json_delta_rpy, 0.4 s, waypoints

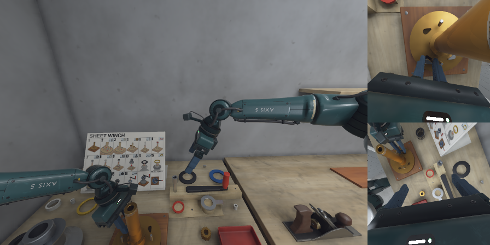R 474 -168 266, 19 39 -90, 90 -44 0, 110. L 445 73 68, -16 -28 -95, -86 50 0, 20. Base. Head -18 19. Camera 118 -28 542, 90 -28 -33, -30 -95 0

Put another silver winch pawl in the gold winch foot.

{"right": {"position": {"x": 0.0, "y": 0.0, "z": -0.5}}, "left": {"position": {"x": -2.7, "y": -6.6, "z": 1.8}, "rotation": {"roll": -1.3, "pitch": 0.9, "yaw": 0.5}, "grip": 0.00}, "base": {"forward": 0.2, "left": 0.2, "turn_left": 0.0}}
